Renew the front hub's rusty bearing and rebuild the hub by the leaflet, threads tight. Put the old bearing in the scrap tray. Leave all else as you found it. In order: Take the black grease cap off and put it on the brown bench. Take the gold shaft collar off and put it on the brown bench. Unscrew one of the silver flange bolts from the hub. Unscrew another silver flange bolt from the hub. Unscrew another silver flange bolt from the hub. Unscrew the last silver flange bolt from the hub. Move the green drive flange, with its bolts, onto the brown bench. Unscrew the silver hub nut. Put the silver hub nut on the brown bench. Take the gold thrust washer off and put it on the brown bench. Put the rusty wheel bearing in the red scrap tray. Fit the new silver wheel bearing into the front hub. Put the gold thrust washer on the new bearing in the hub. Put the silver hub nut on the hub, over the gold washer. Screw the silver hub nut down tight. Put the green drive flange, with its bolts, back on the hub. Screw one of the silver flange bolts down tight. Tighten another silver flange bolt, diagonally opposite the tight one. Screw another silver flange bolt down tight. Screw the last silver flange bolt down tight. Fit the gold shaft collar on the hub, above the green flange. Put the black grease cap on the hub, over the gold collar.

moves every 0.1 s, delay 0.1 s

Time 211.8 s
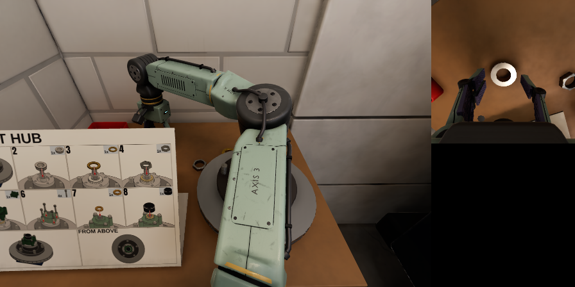C540 R453611388500600500590500456070e523551330

Re495481494
Re492473491
Re489472490
Re488473489
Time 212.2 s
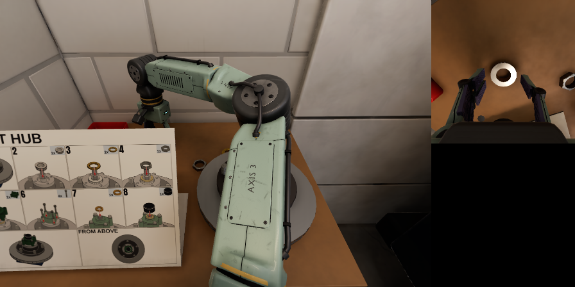C540 R453611387500600500590500456070e521545328

Re487475489
Re487479491
hold
hold
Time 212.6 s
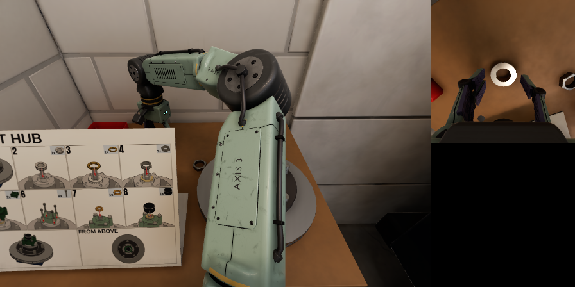C540 R453611388500600500590500456070e515535324

R501500500
hold
hold
R500509500
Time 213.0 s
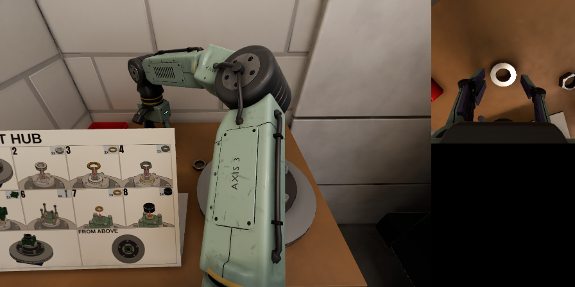C540 R453611387500600500590500456070e515534323

R500516500500500500472e505513507
R500514500e506513506
hold
hold
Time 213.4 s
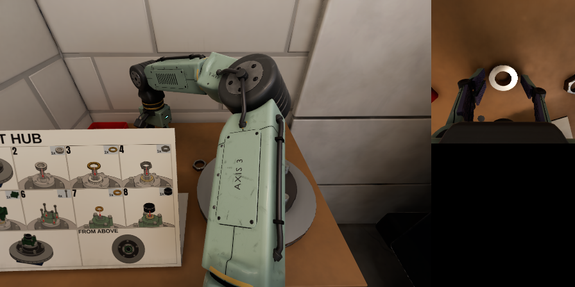C540 R453615387500600500590500456070e517538325

hold
hold
hold
hold
